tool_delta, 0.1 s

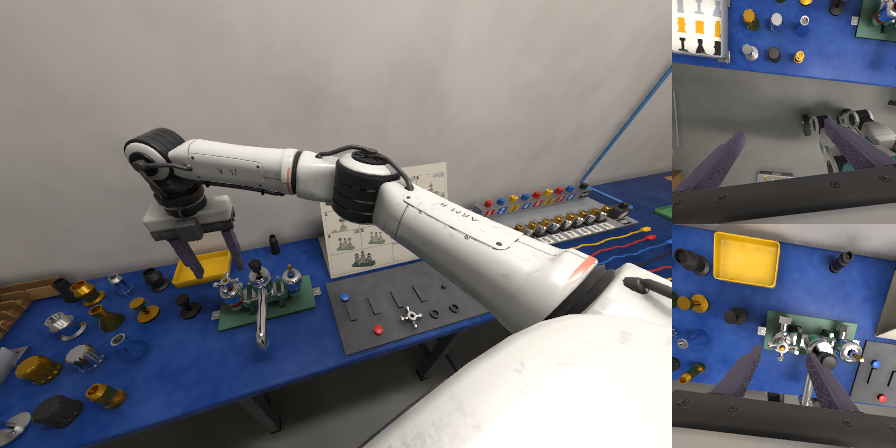R -256 391 316, 0 100 0, 96 0 27, 72. L -436 261 -48, 0 100 0, 87 0 50, 128. Base. Head -30 40. Camera 572, 0 64 77, 100 0 0

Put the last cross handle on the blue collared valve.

R495515470500500500500 L500500500 E501500
